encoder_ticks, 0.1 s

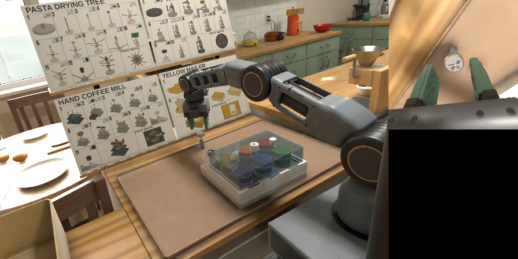R joints -10 62 42 -7 71 51, 701 87 117, 12 -10 -99, -64 -77 0, 48. Torso joints 506. Base. Camera -220 528 552, 83 -38 -41, -46 -88 -13
1939,2752,2522,1969,2855,2630,48,506,0,0,2048

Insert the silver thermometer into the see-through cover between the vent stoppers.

1939,2749,2528,1969,2849,2630,48,506,0,0,2048
